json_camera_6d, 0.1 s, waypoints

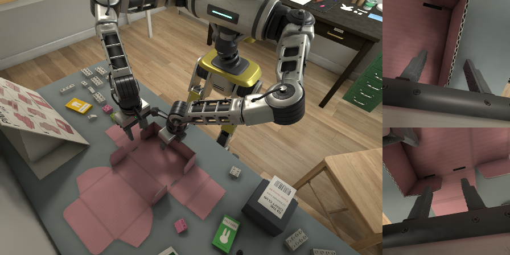R -194 16 762, -5 62 79, -67 56 -48, 51. L -83 52 814, -24 45 86, 67 -57 49, 66. Base. Camera 699, 5 -62 -79
{"right": {"position": [-0.194, 0.016, 0.762], "rotation": [0.741, 0.550, -0.386, -0.670, 0.564, -0.483], "gripper": 0.051}, "left": {"position": [-0.083, 0.052, 0.814], "rotation": [-0.706, -0.688, 0.167, 0.666, -0.566, 0.486], "gripper": 0.066}, "base": [0.000, 0.000, 0.000]}

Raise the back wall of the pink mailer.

{"right": {"position": [-0.193, 0.017, 0.769], "rotation": [0.741, 0.549, -0.385, -0.669, 0.556, -0.494], "gripper": 0.052}, "left": {"position": [-0.085, 0.055, 0.813], "rotation": [-0.704, -0.689, 0.169, 0.668, -0.564, 0.485], "gripper": 0.029}, "base": [0.000, 0.000, 0.000]}
